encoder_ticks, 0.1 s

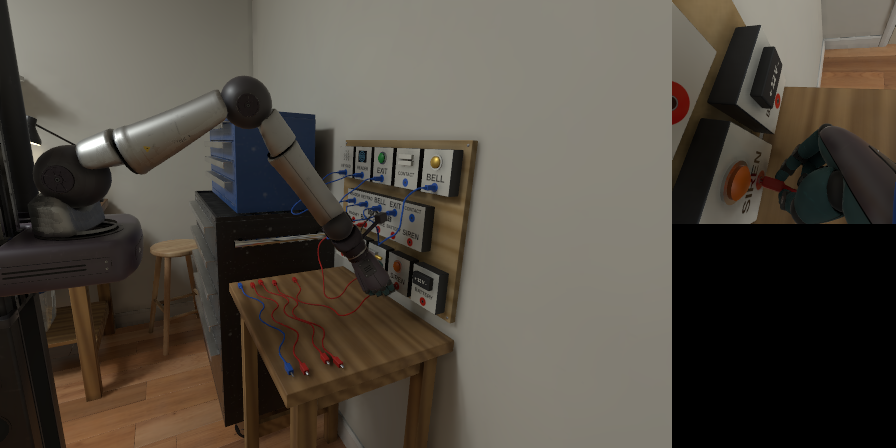R joints 15 65 12 78 95 -17 1, 741 -96 87, 69 36 -63, -1 -86 -50, 0, tips 5 40 122, 16 59 126, 7 44 68, -10 41 60, -22 40 55. Torso joints 729. Base. Camera 200 -785 456, 46 86 -23, 89 -46 4
2219,2783,2186,2930,3126,1860,2063,0,5,40,122,16,59,126,7,44,68,-10,41,60,-22,40,55,729,0,0,2048

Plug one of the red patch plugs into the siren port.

2216,2789,2188,2915,3127,1861,2063,0,16,52,119,19,43,120,7,44,67,-11,42,59,-22,40,54,729,0,0,2048
